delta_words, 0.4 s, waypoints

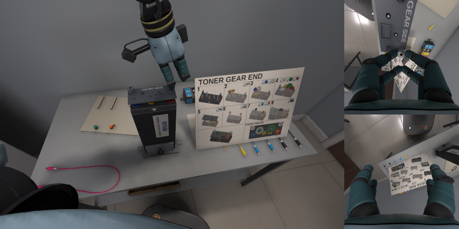R 319 99 162, 0 100 0, -97 0 25, 112, tips 19 -66 131, 19 66 131, -19 66 131, -19 -66 131. L 10 255 314, 24 97 8, -32 0 95, 12, tips 19 13 131, 19 -15 131, -19 -6 128, -19 6 128. Base. Camera 594, 0 79 61, 100 0 0

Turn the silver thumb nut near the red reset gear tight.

R right 0 L left 4 down 1 near 16 cw 63 close 12t500490496i500516493m500507497r500493497 B500500500
